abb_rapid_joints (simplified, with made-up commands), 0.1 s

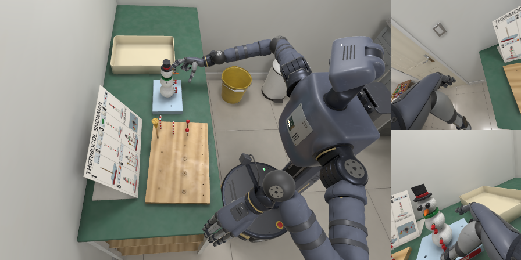R joints -37 67 20 99 -25 4 153, 514 -499 132, 65 57 -50, 73 -65 21, 96, tips 15 -12 123, 24 104 125, 6 106 125, -10 40 66, -21 39 60. L joints 96 69 -65 124 72 -105 70, 462 315 349, 0 0 -100, -92 -38 0, 96, tips 15 12 123, 21 -106 124, 4 -106 125, -13 -107 122, -28 -104 102. Torso joints 691. Base. Camera 619 469 1090, -12 -53 -84, -99 11 7
T_ROB_R: MoveAbsJ [-37.4,66.9,20.5,98.5,-25.2,3.7,153.4], v10, fine, tool0;
T_ROB_R: g_MoveTo 96.0;
T_ROB_R: Set_thumb [15.3,-11.9,122.7];
T_ROB_R: Set_index [23.7,103.5,125.1];
T_ROB_R: Set_middle [6.5,106.0,125.4];
T_ROB_R: Set_ring [-9.6,40.2,65.9];
T_ROB_R: Set_little [-21.5,39.3,59.6];
T_ROB_L: MoveAbsJ [95.8,68.7,-64.6,124.4,72.5,-104.5,70.0], v10, fine, tool0;
T_ROB_L: g_MoveTo 96.0;
T_ROB_L: Set_thumb [15.1,12.0,123.1];
T_ROB_L: Set_index [21.1,-105.7,124.2];
T_ROB_L: Set_middle [4.0,-106.2,125.3];
T_ROB_L: Set_ring [-12.5,-106.9,121.5];
T_ROB_L: Set_little [-28.1,-104.4,102.2];
Set_torso [691.0];
Set_base [0.0,0.0,0.0];

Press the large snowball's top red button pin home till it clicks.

T_ROB_R: MoveAbsJ [-28.3,71.9,12.5,88.2,-23.1,18.9,153.4], v500, fine, tool0;
T_ROB_R: Set_thumb [15.3,-12.0,122.7];
T_ROB_R: Set_index [23.9,105.3,124.4];
T_ROB_R: Set_middle [6.7,105.9,125.3];
T_ROB_R: Set_ring [-9.6,40.3,65.5];
T_ROB_R: Set_little [-21.4,39.3,59.7];
T_ROB_L: MoveAbsJ [95.8,68.6,-64.6,124.3,72.5,-104.6,70.0], v10, fine, tool0;
